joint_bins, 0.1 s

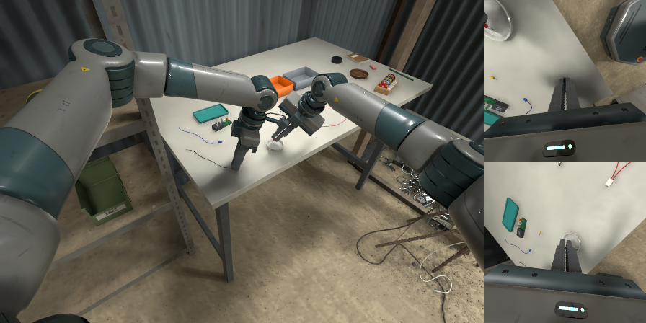R joints 76 6 -79 54 -95 62 -120, 793 99 45, 18 46 -87, -22 -84 -50, 4. L joints 92 25 -110 84 90 -86 -11, 652 201 16, -9 25 -97, -94 -34 0, 6. Torso joints 660. Camera 135 24 587, 67 20 -71, 29 -96 0

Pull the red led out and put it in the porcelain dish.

127 127 128 125 129 128 124 0 128 128 128 128 128 128 128 0 128
